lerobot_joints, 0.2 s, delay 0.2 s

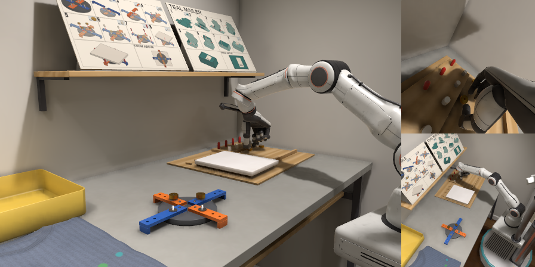R joints 2 49 57 -60 76 61, 825 -139 19, -1 0 -100, 34 -94 0, 17, tips 24 39 154, 24 94 157, 9 62 105, -14 58 94, -30 56 85. Torso joints 368. Base. Camera -263 913 358, 81 -56 -18, -57 -82 0
{"j1.pos": 1.7, "j2.pos": 49.5, "j3.pos": 56.6, "j4.pos": -59.8, "j5.pos": 76.1, "j6.pos": 61.1, "grip.pos": 13, "thumb_x.pos": 24.0, "thumb_y.pos": 39.4, "thumb_z.pos": 154.4, "index_x.pos": 24.2, "index_y.pos": 94.4, "index_z.pos": 156.8, "middle_x.pos": 9.3, "middle_y.pos": 61.6, "middle_z.pos": 105.3, "ring_x.pos": -13.7, "ring_y.pos": 57.5, "ring_z.pos": 93.7, "little_x.pos": -29.9, "little_y.pos": 55.7, "little_z.pos": 84.6, "t1.pos": 367.6, "forward.pos": 0.0, "left.pos": 0.0, "turn_left.pos": 0.0}

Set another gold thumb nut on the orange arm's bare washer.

{"j1.pos": 1.6, "j2.pos": 51.0, "j3.pos": 55.3, "j4.pos": -59.9, "j5.pos": 75.9, "j6.pos": 61.5, "grip.pos": 13, "thumb_x.pos": 24.2, "thumb_y.pos": 39.6, "thumb_z.pos": 154.3, "index_x.pos": 24.4, "index_y.pos": 94.5, "index_z.pos": 156.9, "middle_x.pos": 9.3, "middle_y.pos": 61.7, "middle_z.pos": 104.7, "ring_x.pos": -13.7, "ring_y.pos": 57.6, "ring_z.pos": 93.9, "little_x.pos": -29.5, "little_y.pos": 55.7, "little_z.pos": 84.6, "t1.pos": 367.7, "forward.pos": 0.0, "left.pos": 0.1, "turn_left.pos": 0.0}
